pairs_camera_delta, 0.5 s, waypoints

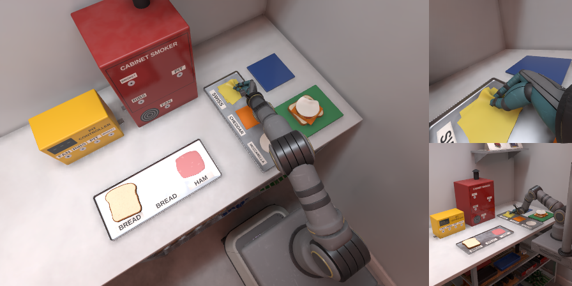R 94 -234 1018, -70 -21 68, 56 -76 34, 0, tips 13 29 105, 14 42 105, 5 37 56. Base. Camera 871, -1 -38 -93

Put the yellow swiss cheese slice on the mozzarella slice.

position x=-10 y=-7 z=-55 rotation rx=+0.0 ry=+0.1 rz=+0.0 thumb thumb_x=+0 thumb_y=+11 thumb_z=-3 index index_x=+1 index_y=-9 index_z=-3 middle middle_x=+0 middle_y=+1 middle_z=-3 | base forward=+0 left=+0 turn_left=+0.0
